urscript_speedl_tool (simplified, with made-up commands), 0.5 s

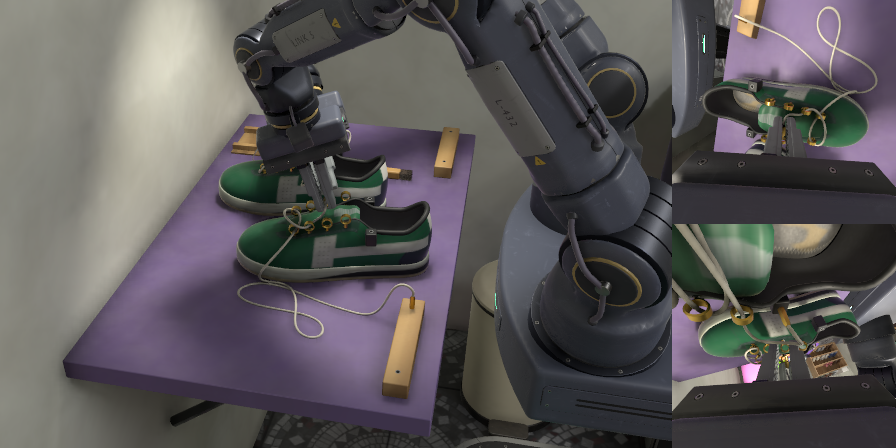R -19 544 965, 25 72 -65, 96 -27 6, 13. L -17 533 900, 28 96 5, -96 28 -7, 5. Base. Camera 645, 0 54 84, 100 0 0

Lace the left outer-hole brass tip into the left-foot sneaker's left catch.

right: speedl(in_tool([0.010, 0.000, 0.019, -0.02, 0.00, 0.00]), a=5)
right: rq_move(224)
left: speedl(in_tool([-0.025, 0.000, 0.026, -0.01, -0.16, 0.00]), a=5)
left: rq_move(255)
set_base([0.000, 0.000, 0.000])
